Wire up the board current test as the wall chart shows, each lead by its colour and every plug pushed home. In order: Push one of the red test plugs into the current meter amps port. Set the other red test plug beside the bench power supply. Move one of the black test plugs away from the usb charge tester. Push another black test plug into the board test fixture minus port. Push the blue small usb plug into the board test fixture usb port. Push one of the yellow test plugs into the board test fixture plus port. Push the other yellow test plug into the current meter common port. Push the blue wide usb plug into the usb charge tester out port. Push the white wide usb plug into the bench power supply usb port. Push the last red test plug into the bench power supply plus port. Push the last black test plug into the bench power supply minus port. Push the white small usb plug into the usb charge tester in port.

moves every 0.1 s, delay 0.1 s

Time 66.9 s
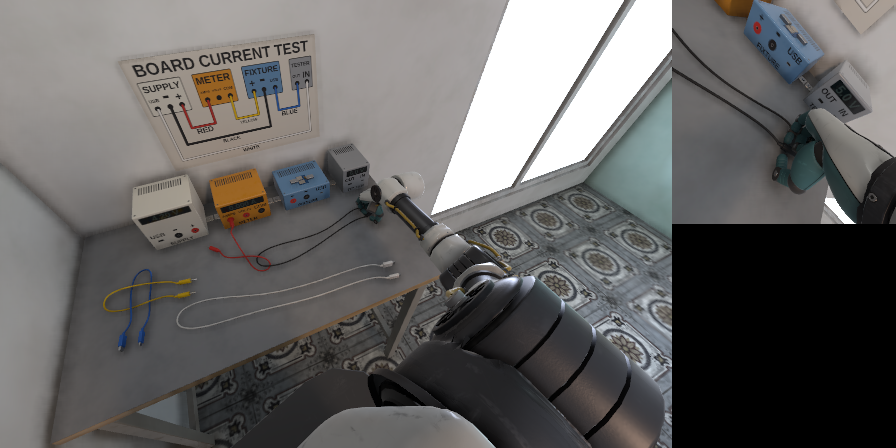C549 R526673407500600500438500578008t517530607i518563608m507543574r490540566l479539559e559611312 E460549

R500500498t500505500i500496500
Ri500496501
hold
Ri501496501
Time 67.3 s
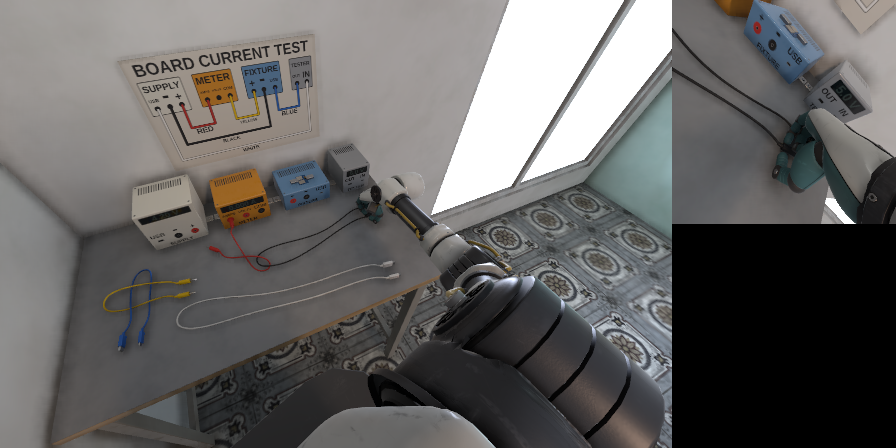C549 R525673407500600500438500578004t518534606i518561607m507543574r490540566l479539559e559611312 E460549

Ri501496500
Rt500498500i500499500
Rt500502498i500497498m500500499r500500499l500500499
Rt501507495i501494496m500500497r500500497l500500497
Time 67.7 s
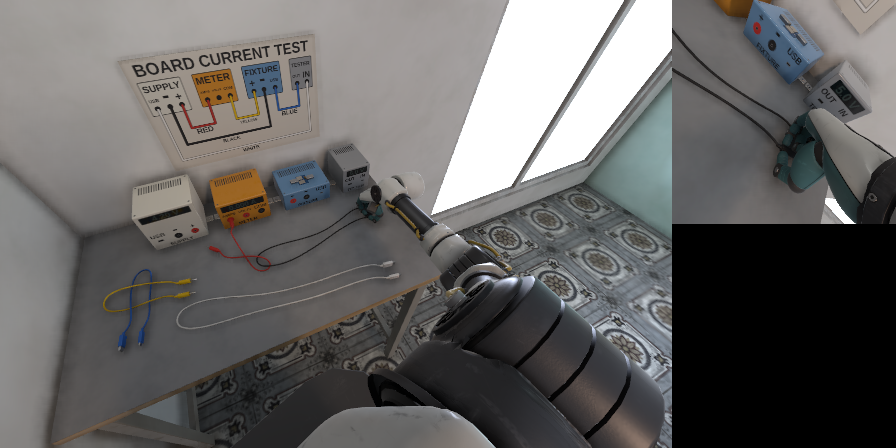C549 R526673407500600500438500578002t518534607i519558608m507543574r490540566l479539559e559611312 E460549

R500498498t501509495i501493496
R500494499i501492497m500500497r500500497
R499486498500498500500t501508497m500500497r500500497l501501498
R499476496500496500500m500500497l501501498
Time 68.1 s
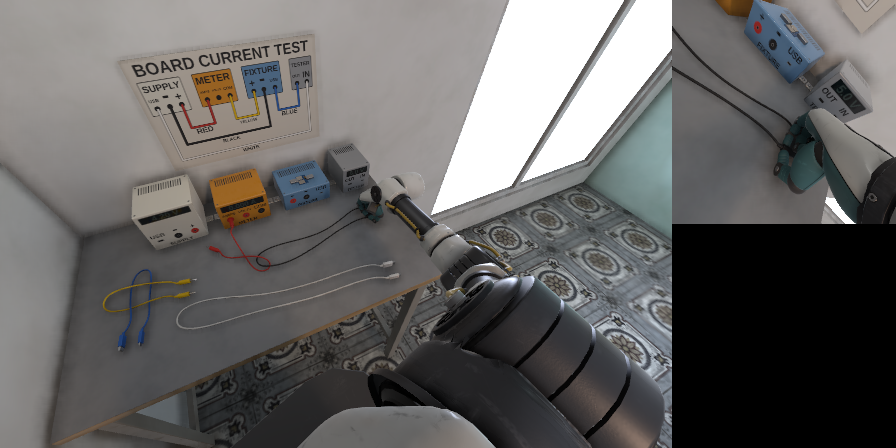C549 R526672406500600500438500578000t518536605i519557606m507543571r490540563l479539556e560611311 E460549

R500477492500489500500t501509496i502492496m500500497r500500497l501501498
R501485486500479500500i502491496m500500497r500501497l500500498
R501495481500472500500
R501499480500470501500m500500497r500501497l500500498
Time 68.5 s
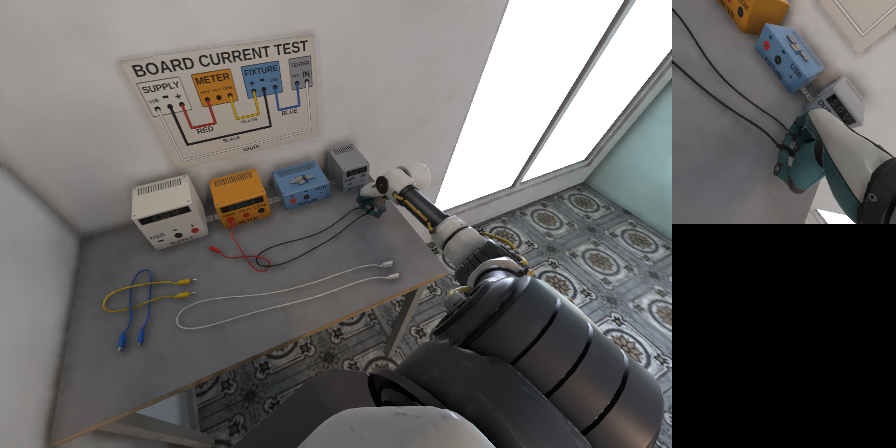C549 R526665404501600500426500567000t518536605i519557607m507543567r490540559l479540554e566606312 E460549

R501500479500469501500
R501499479500470500500
R500498480499470500500m500501499r500501499l500501499
R501498480499469500500
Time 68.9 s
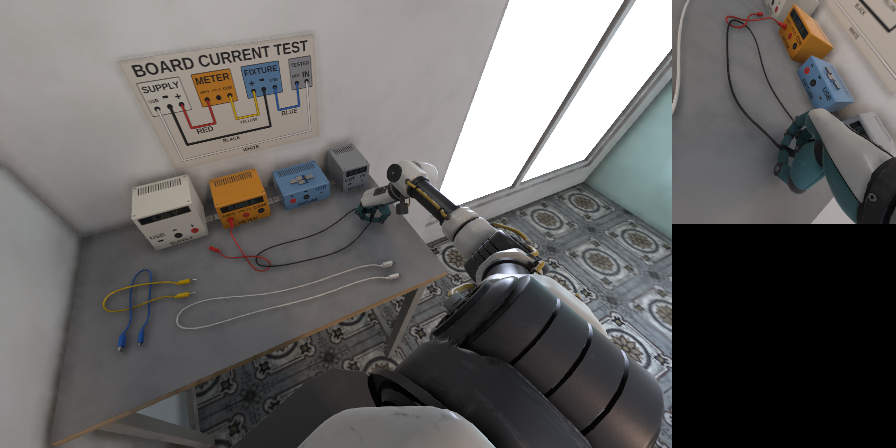C549 R526666395500600501405500531000t518536605i520557608m507543564r490541557l478540552e568602314 E460549

R501499479499469500500
R501499479500470500500
R500499479500470500500
R501499480499472500500
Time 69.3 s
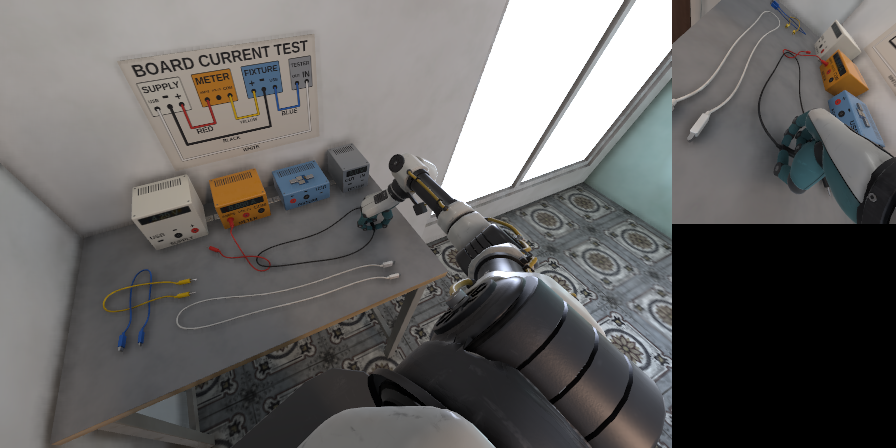C549 R527666388500600501401500488000t518536605i520557608m507544563r490542556l478541551e565602317 E460549

R500501484499477500500
R500503489499484500500
R499507492500490500500
R500508496
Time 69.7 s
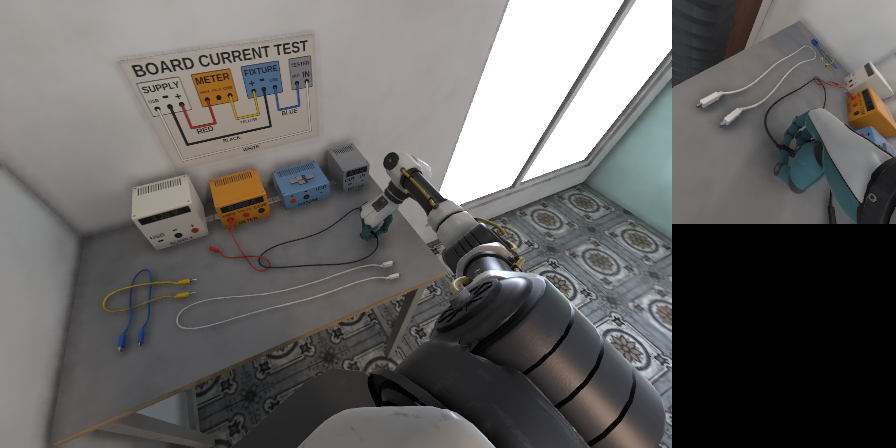C549 R527667381500600500410500456000t518536605i520557608m507544563r490542556l478541551e560603319 E460549

R500509497
R500509498500500499500
R499507499
hold
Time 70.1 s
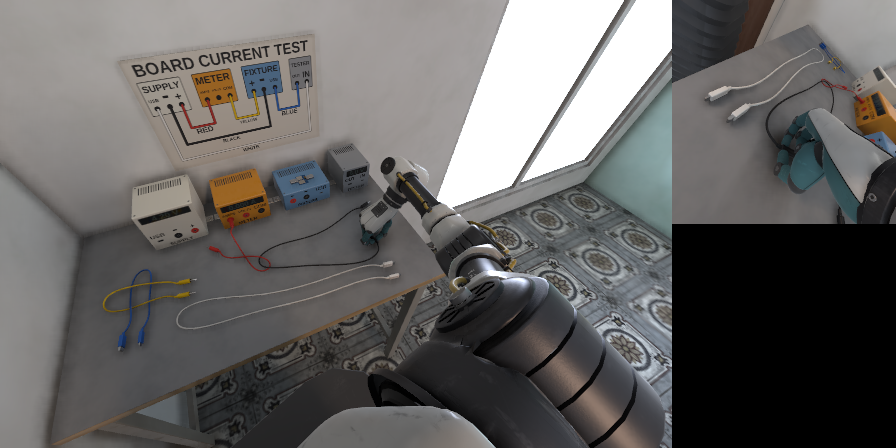C549 R527671381500600500412500452000t518536605i520557608m507544563r490542556l478541551e557605319 E460549

R500499499
hold
hold
Rt501507497i500493496r500501500
Rt501502499i500497499
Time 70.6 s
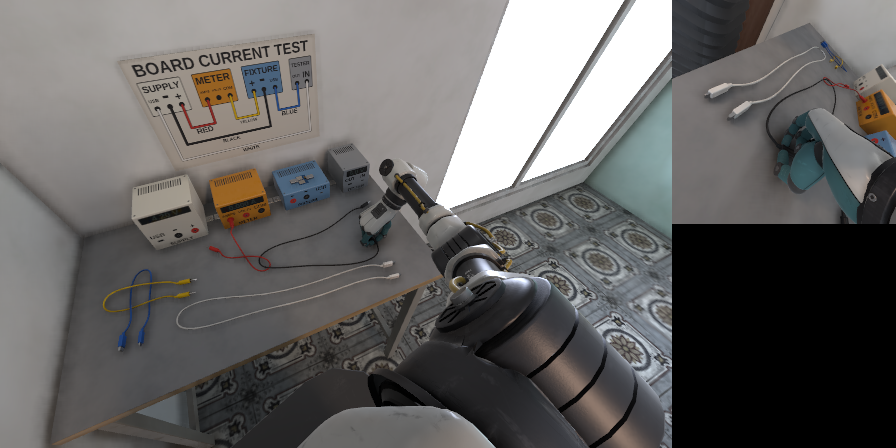C549 R527673381500600500412500452000t518536605i520557608m507544563r490542556l478541551e556605319 E460549

Rt500499500i500501500r500499500
Rt500497501i500503500r500499500
Rt500495501i501505500
Rt499493500i499508500m500499505r500500503l500499501
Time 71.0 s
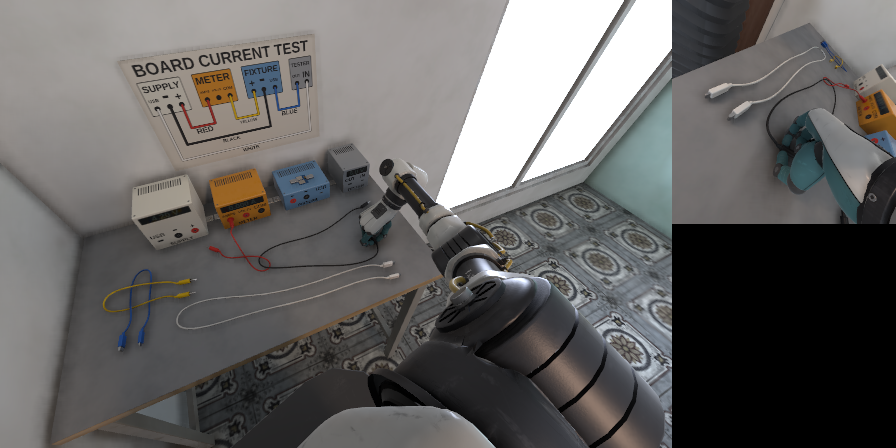C549 R527672381500600500412500452003t518534606i519558608m507544563r490542556l478541551e556605319 E460549

Rt499496500i499506500m500500506r500499504l501498505
R499498498m500500506r500499508l500499504
R499496498t500501500i499501500m499500506l500499503
R500484500500501500500i499500500m499499505l500500502
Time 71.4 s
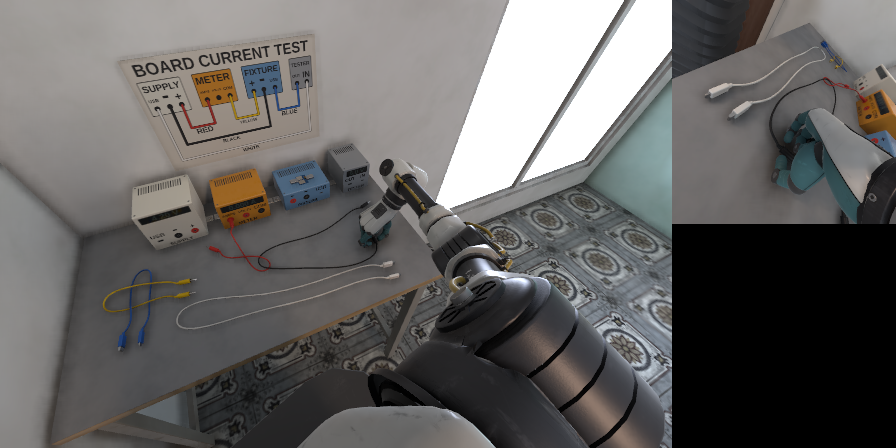C549 R527673381500600500412500452012t517528606i518565608m507544569r490541561l478540555e556605319 E460549

R501473503500503500500r500500502
R503474511500512500500m500500502l501500502
R505482520500522500500r500500501
R506490526500527500500l500500502
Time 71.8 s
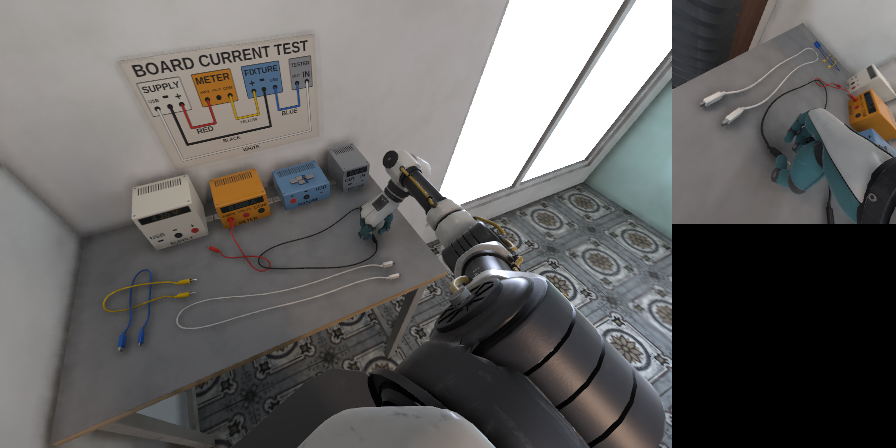C549 R528665383500600500409500459010t517529606i517566608m506543574r490540565l478540557e561602319 E460549

R505494528500529500500
R505495528500530500500
R505495528501530500500
R506495528501529500500
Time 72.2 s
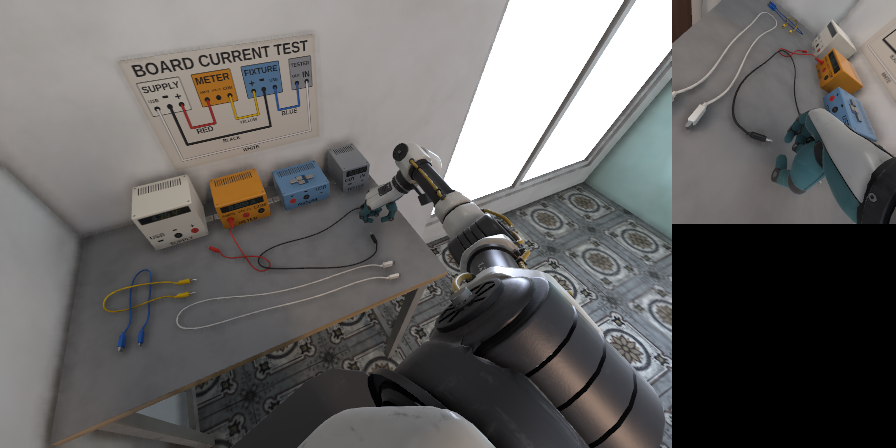C549 R530663394500600499400500498011t517529606i517566608m506543574r490540566l478540559e562600321 E460549

R507495528501529500500
R506495528501529500500
R506496528501529500500
R505496527501529500500
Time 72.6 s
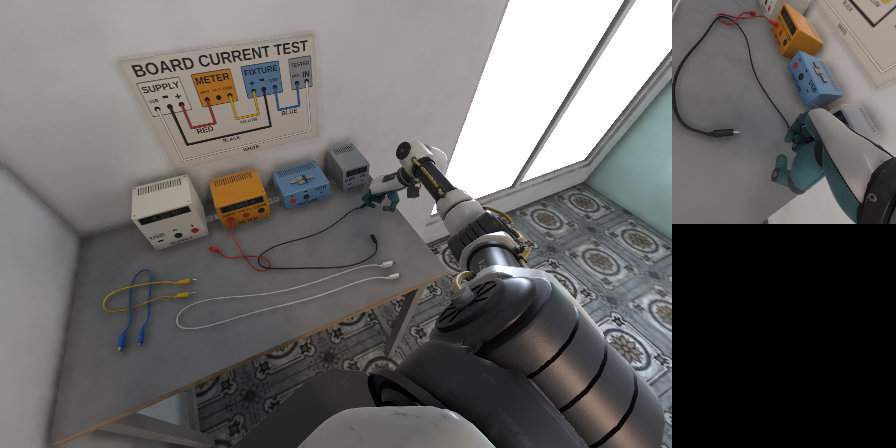C549 R533661406500600499408500538011t517529606i517566608m506543574r490540566l478540559e562599321 E460549

R504496525501526499500
R503496519501521499500
R502496513501514499500
R501498505501507499500
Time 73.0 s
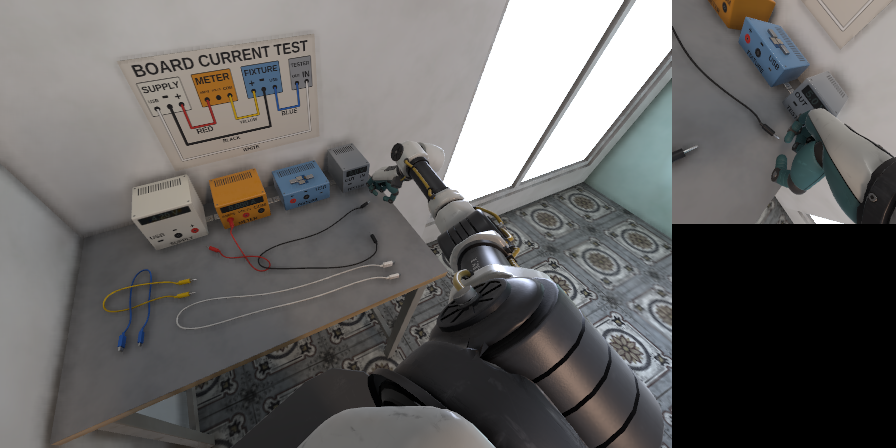C549 R535660417499600500428500569011t517529606i517566608m506543574r490540566l478540559e557600323 E460549

hold
hold
R499498498500500500500
hold
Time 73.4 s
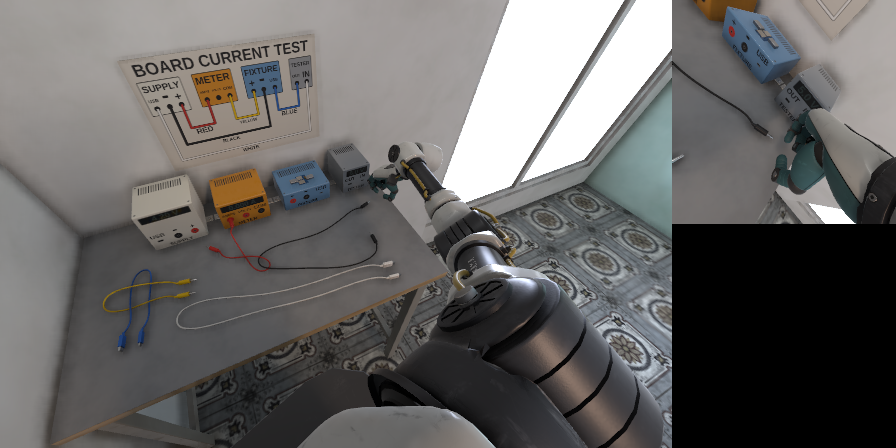C549 R536660419500600500432500573011t517529606i517566608m506543574r490540566l478540559e556600323 E460549

hold
B503499500
B511497500
B519495500
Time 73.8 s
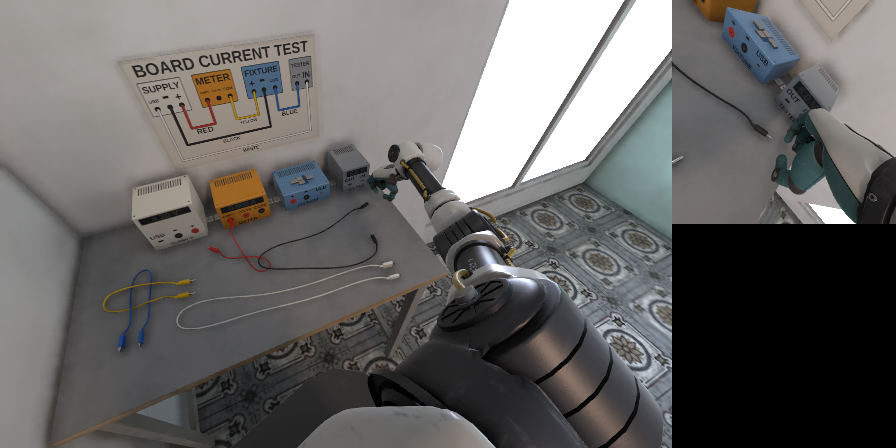C549 R536660419500600500432500573011t517529606i517566608m506543574r490540566l478540559e556600324 E460549

B522494500
B516496500
hold
hold
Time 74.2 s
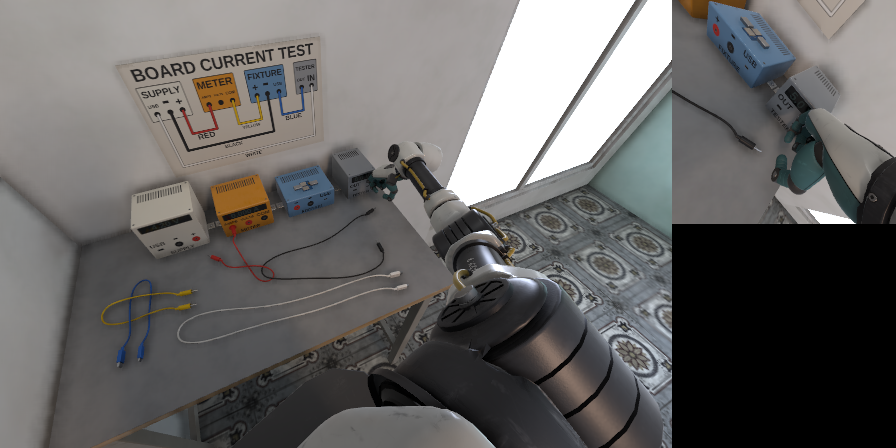C549 R536661418500600499432501573011t517529606i517566608m506543574r490540566l478540559e557600321 E460549

hold
hold
hold
hold
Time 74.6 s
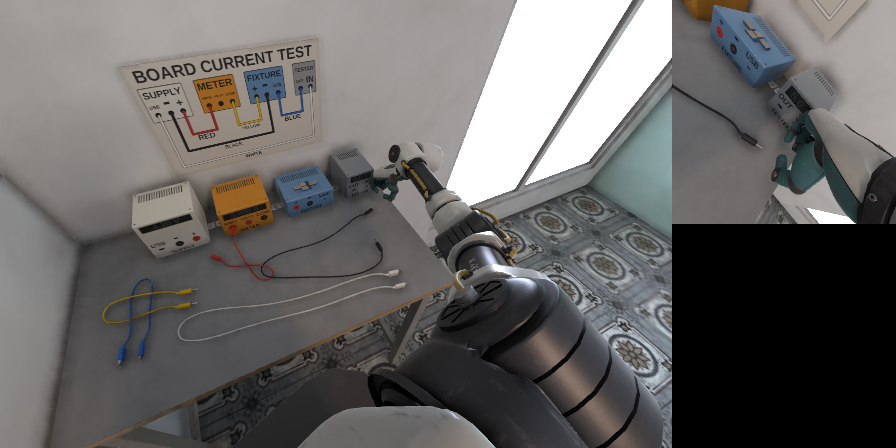C549 R536660419500600500432500573011t517529606i517566608m506543574r490540566l478540559e556600324 E460549

hold
hold
hold
hold
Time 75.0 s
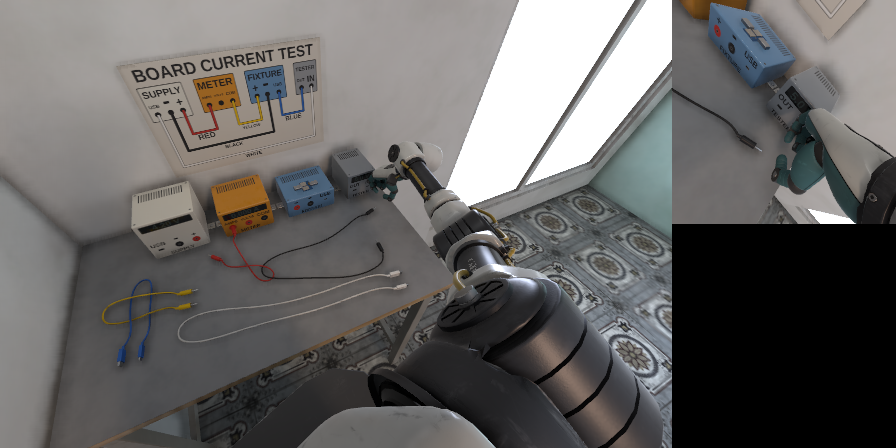C549 R536660419500600500432500573011t517529606i517566608m506543574r490540566l478540559e556600323 E460549

R500501497t500499500
R500505497
R500505498
hold
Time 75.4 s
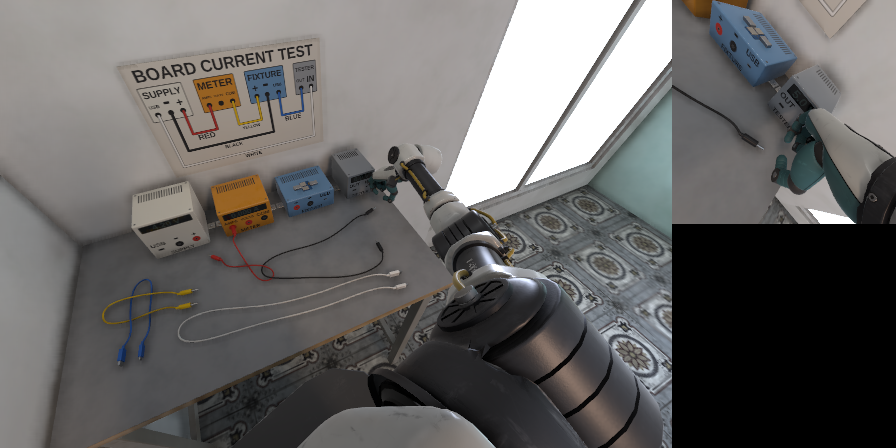C549 R536662419500600500432500573011t517528606i517566608m506543574r490540566l478540559e556600323 E460549

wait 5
R499498498
hold
R499497498
hold
hold
hold
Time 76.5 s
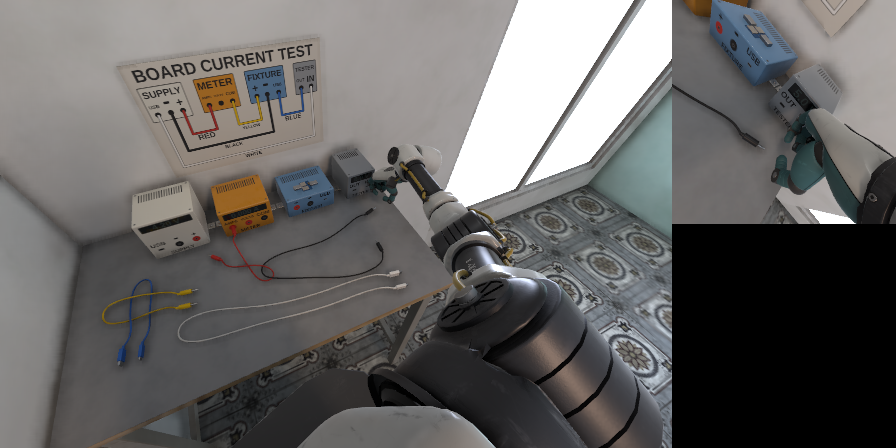C549 R536662419500600500432500573011t517528606i517566608m506543574r490540566l478540559e555600323 E460549

R492503491501502500500
R484507484501503500500
R479510479500504500500
R479509480500504500500
